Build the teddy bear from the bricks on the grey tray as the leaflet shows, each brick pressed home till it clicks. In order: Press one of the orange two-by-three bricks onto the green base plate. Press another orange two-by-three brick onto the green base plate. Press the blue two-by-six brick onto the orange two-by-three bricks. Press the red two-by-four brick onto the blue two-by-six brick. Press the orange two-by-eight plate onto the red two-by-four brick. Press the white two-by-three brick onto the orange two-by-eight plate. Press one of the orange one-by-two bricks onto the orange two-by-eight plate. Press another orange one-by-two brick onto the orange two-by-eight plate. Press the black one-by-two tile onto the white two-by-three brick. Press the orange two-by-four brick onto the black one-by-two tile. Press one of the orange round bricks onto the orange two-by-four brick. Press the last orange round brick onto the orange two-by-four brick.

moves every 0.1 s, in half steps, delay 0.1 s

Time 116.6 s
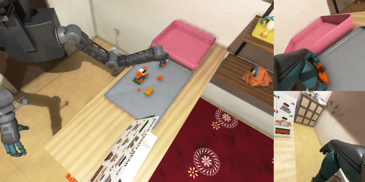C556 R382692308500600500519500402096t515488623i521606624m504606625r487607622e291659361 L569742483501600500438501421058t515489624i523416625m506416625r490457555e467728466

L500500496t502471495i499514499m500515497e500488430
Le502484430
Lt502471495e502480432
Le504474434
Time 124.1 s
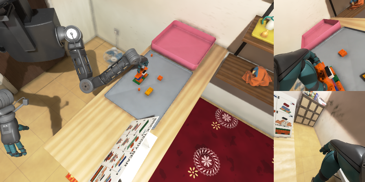C556 R382692308500600500519500402096t515488623i521606624m504606625r487607622e291659361 L523720447500600501441500420058t514489624i524417625m506417625r490457555e434723410

L490534496
L490526496t503469494i498516498m500517496
Lt502474495i499514499m500515498
L492514496t500504501i500504500m500503501r500503511
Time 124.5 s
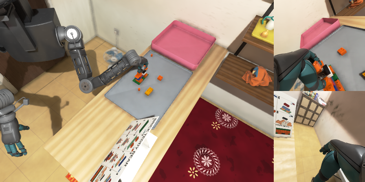C556 R382692308500600500519500402096t515488623i521606624m504606625r487607622e291659361 L523723447499600501440500420047t515481624i524418625m506419625r490457555e432724410

L496506496500500502500t500505501m500504501
L498502496t500506501i499505500
Li499506500m500505500
L496504496498500500500t501504501i499506500
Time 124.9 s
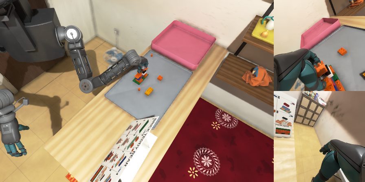C556 R382692308500600500519500402096t515488623i521606624m504606625r487607622e291659361 L523722447498600501440500420049t514483624i524419625m506419626r490460566e433724410

Li499506500
Lt502502500m500504499
L498502498500500500500
Li499505499
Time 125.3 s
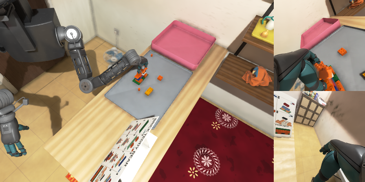C556 R382692308500600500519500402096t515488623i521606624m504606625r487607622e291659361 L522722447499600501440500420050t514486625i524421626m506422626r490460566e433724410

Lt502499500
Li500503499m500501500
Lt502497500
hold
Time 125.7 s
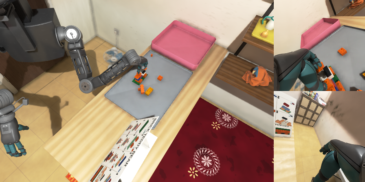C556 R382692308500600500519500402096t515488623i521606624m504606625r487607622e291659361 L522722447499600501440500420050t515488625i523423625m506423625r490460566e433724410

Lt502496500i500501500m501500500
Lt502506500i500491501m500490500
Lt502510500i500487501m500486500
Lt502511500i500486500m500487500
Lt500506500i500494500m500495500
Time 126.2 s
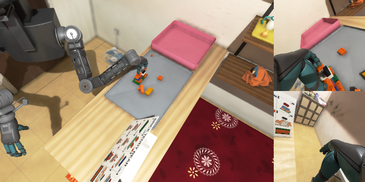C556 R381692308500600500519500402096t515488623i521606624m504606625r487607622e291659361 L522722446499600501440500420062t516492625i523416626m506415625r490460566e433724410

L500498502t499501500
L500496502t498499500i500501500m500501500
L500490500t499498500
L500480500t499499500
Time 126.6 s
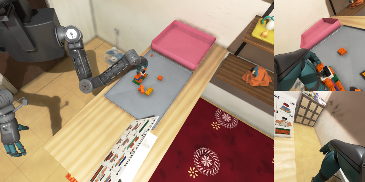C556 R381692308500600500519500402096t515488623i521606624m504606625r487607622e291659361 L522722447499600501440500420072t516497625i523410626m507410625r490460566e433724410

L500470500
L502460500
L502458500
L500474500
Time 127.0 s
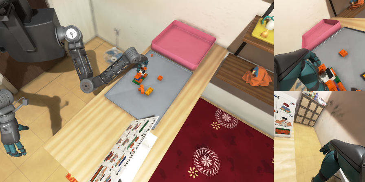C556 R381692308500600500519500402096t515488623i521606624m504606625r487607622e291659361 L522717447499600501440500420071t515496625i523410626m507410625r490460566e436722409

L498490500
hold
hold
hold
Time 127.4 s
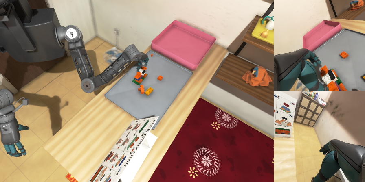C556 R381692308500600500519500402096t515488623i521606624m504606625r487607622e291659361 L522713447499600501440500420071t515496625i523410626m507410625r490460566e438720408

Lt500501500i500499500m500503500
Lt500505500i498494500m499517494
Lt500510500i495488500m498535479
Lt500514499i493487498m499541457
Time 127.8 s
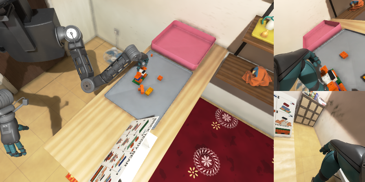C556 R381692308500600500519500402096t515488623i521606624m504606625r487607622e291659361 L522713447499600501440500420071t515497625i523408626m506416624r490460566e437720408

Lt500511498i494491497m501526460
Lm501511475
hold
Lm500501495
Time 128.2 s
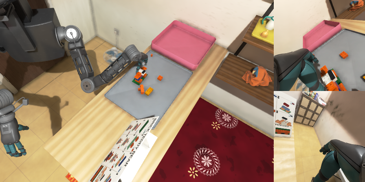C556 R382692308500600500519500402096t515488623i521606624m504606625r487607622e291659361 L522713447499600501440500420069t515511623i516399625m506456580r490460566e437720408

hold
hold
hold
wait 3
L506504484492522502500t500490501i499504500
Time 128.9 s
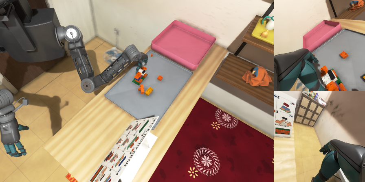C556 R382692308500600500519500402096t515488623i521606624m504606625r487607622e291659361 L522713447499600501440500420070t515512623i515398625m506457575r490460566e437720408

L509508468486544504500
L511510460480562506500t500492501i500503500
L511510462478568507500i500498499
L513508466476570507500
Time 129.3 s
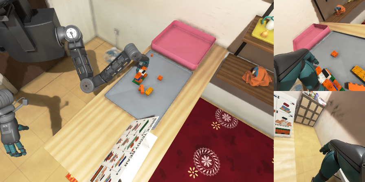C556 R381692308500600500519500402096t515488623i521606624m504606625r487607622e291659361 L523714441495600494422492437057t515503624i515406627m506457575r490460566e437718407

L511508468476570507500t500498500i500493498
L511508470476570507500t500491501i501500500m500500499r500500499
L509510472476570507500t500500501i500496498
L511510472476568507500t500502500i500497498
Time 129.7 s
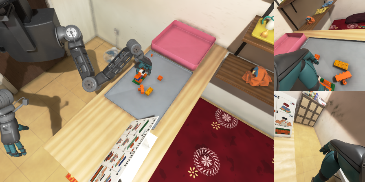C556 R382692308500600500519500402096t515488623i521606624m504606625r487607622e291659361 L525716434485597482403482484054t515500624i515406627m506457574r490460566e442713405

L511510472476568507500i499495498e548454497
L511510472476570507500m500500501r500500501e548426485
L511510470476570507500i500495498e550412485
L511512470478570507500e550404491
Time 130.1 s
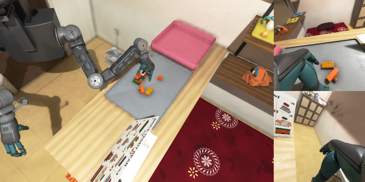C556 R381692308500600500519500402096t515488623i521606624m504606625r487607622e291659361 L527718428470593478408479534055t515501624i515407627m506457574r490460566e452704405

L509514472478570507500t500493501i500498500m500500499r500500499e554390499
L509516472478570507500t501479501i500512502m500500497r500500497e554386509
L509520470478570507500t501467498i501526501e557396525
L509528472478570505500t501471497i501528500m500500497r500500497e559418541
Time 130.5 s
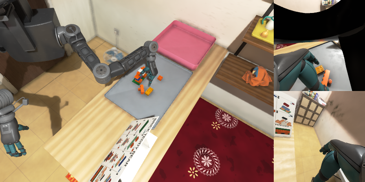C556 R381692308500600500519500402096t515488623i521606624m504606625r487607622e291659361 L528721422456588481436484575047t515494625i515408628m506457573r490460565e462683404

L507534476478568505500t499519499i499483496m500500502r500500502e557446551
L506542484480562504500t499509502i498491498e551474555
L504548488484552504500t499511500i499489497e545496553
L502546494490530502500t500510499i500491497e529496537
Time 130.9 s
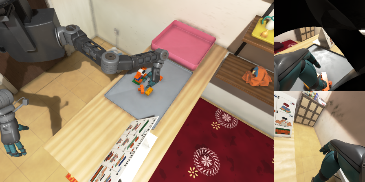C556 R382692308500600500519500402096t515488623i521606624m504606625r487607622e291659361 L529727418446584492479496598036t515488626i515418629m506457573r490460565e473671414

L500538498496512500500t500517499i500483498e517494522
L500520500
L500508500
hold
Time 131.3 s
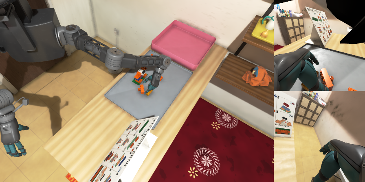C556 R381692308500600500519500402096t515488623i521606624m504606625r487607622e291659361 L530735417444583496493500600053t515500625i515406626m506457574r490460566e478670419

hold
hold
L494510504500498500500
L490520508e500494500
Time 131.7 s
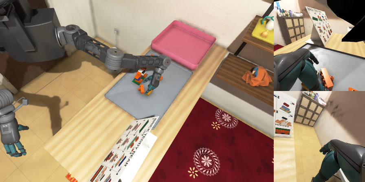C556 R381692308500600500519500402096t515488623i521606624m504606625r487607622e291659361 L530735417444583496492500600057t515502624i515405625m506457574r490460566e478671419

L484528506e504486502
L482528502e502484500
Re500496500 L482524500e498488498
L484520498e496490496
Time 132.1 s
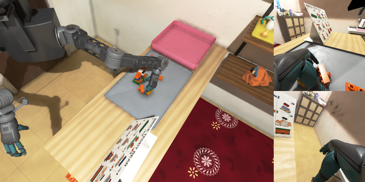C556 R382692308500600500519500402096t515488623i521606624m504606625r487607622e291659361 L526741418444583495491500600057t515502624i515405625m506457574r490460566e478669419

L490512498e502496500
hold
hold
hold
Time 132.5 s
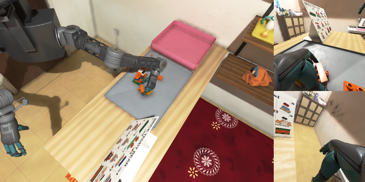C556 R382692308500600500519500402096t515488623i521606624m504606625r487607622e291659361 L525743418444583495492500600057t515502624i515405625m506457574r490460566e477668419

hold
Lt500489500i500512500
Lt500488500
Lt500489500i500511500
Lt500491500
Lt501497500i501504500
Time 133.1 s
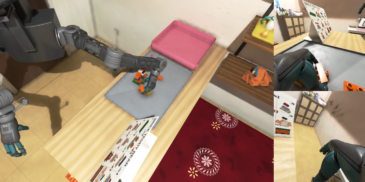C556 R382692308500600500519500402096t515488623i521606624m504606625r487607622e291659361 L525743418444583495492500600041t515492625i515416625m506457574r490460566e477668419

Lt501488499i501514499m500500498r500499498
Lt501480498i502523497m500500497r500500497
Lt501476497i502525496r500500497
Lt501474496i502526495m500500497r500500497
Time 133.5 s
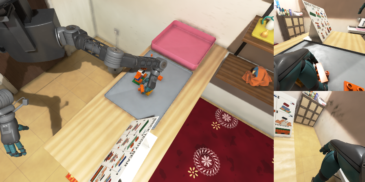C556 R382692308500600500519500402096t515488623i521606624m504606625r487607622e291659361 L525743418444583495492500600039t515491624i515418625m506457572r490460564e477668419

Lm500500497r500500497
Lm500500497r500500497
L500500500500498500500m500500497r500500497
hold
Lm501500497r500499498
